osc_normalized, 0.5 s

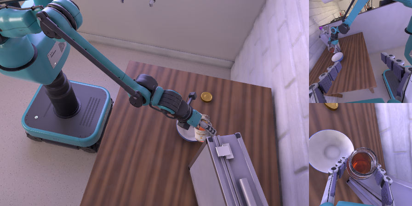R 871 -307 146, 63 12 -76, 72 -45 53, 67. L 489 102 362, 3 -90 -43, -100 -1 -5, 116. Camera 697 -763 1005, -5 52 -85, 98 19 7

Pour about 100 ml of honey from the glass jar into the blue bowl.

[0.039, 0.021, -0.001, -0.195, -0.121, 0.241, 0.00, 0.000, 0.000, 0.000, 0.000, 0.000, 0.000, -1.00]
